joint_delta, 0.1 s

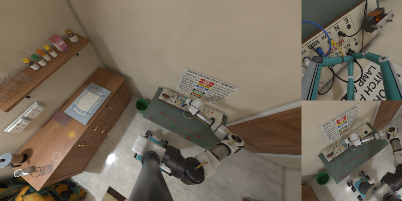R joints 69 43 -101 101 52 -32 45, 656 -59 910, 41 46 -79, 74 34 58, 0, tips 0 -2 195, 8 1 198, -8 1 198. Torso joints 489. Base. Camera 31 19 1992, 37 20 -91, 46 -89 -1

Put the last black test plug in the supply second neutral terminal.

R479455493410422536442526t500514494i472488486m528487486 B500500500
